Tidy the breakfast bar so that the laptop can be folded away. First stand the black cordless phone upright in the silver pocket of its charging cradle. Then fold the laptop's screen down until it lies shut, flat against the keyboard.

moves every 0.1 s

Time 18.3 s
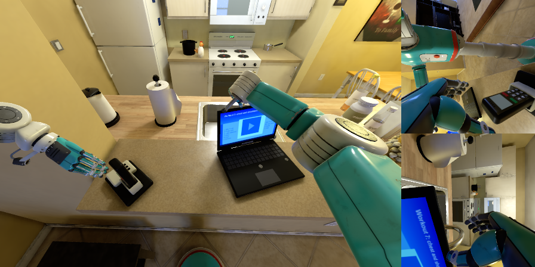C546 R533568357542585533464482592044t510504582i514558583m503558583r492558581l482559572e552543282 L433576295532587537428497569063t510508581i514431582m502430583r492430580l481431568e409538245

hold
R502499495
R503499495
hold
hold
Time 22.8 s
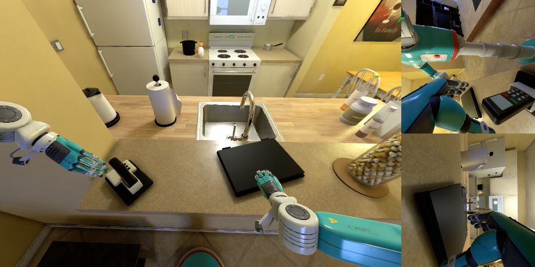C546 R548601291541585533464482592063t510492581i514570582m503570583r492570581l481569568e587555244 L432575295532587537428497569063t510508581i514431582m502430583r492430580l481431568e409538246

R500488493
hold
hold
hold
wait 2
R501500500
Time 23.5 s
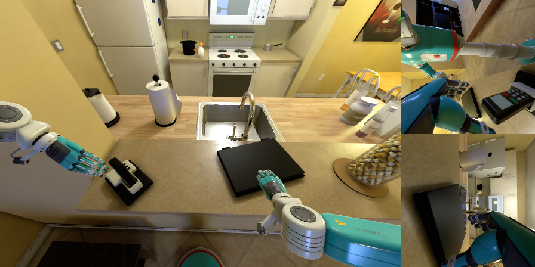C546 R548599290541585533464482592063t510492581i514570582m503570583r492570581l481569567e587554243 L432575296532587537428497569063t510508581i514431582m502430583r492430580l481431568e409538246

hold
hold
R500500499
hold
hold
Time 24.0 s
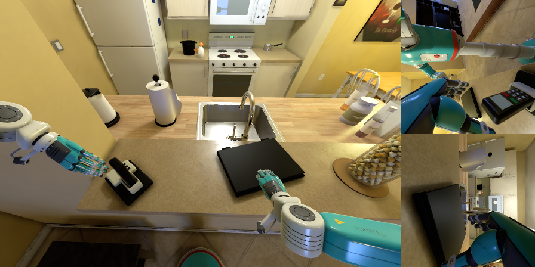C546 R548599290541585533464482592063t510492581i514570582m503570583r492570581l481569567e587554243 L432575296532587537428497569063t510508581i514431582m502430583r492430580l481431568e409538246

hold
hold
hold
hold
hold
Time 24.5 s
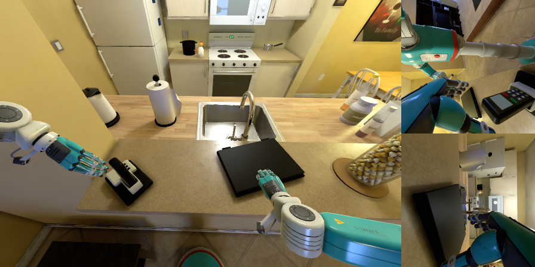C546 R548599290541585533464482592063t510492581i514570582m503570583r492570581l481569567e587554243 L432575296532587537428497569063t510508581i514431582m502430583r492430580l481431568e409538246

done
